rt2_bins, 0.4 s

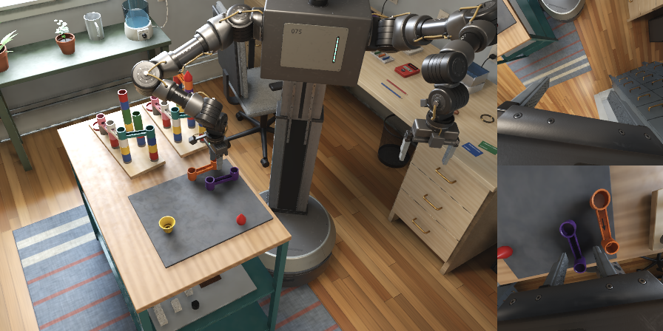R 289 -317 122, 0 0 -100, -81 -58 0, 48. L 539 329 476, 1 0 -100, 0 100 0, 110. Base. Camera 1524 -93 1368, -70 -6 -71, -11 99 3

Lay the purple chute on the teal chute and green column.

0 130 143 100 128 127 131 144 128 128 128 128 128 128 0 128 128 128
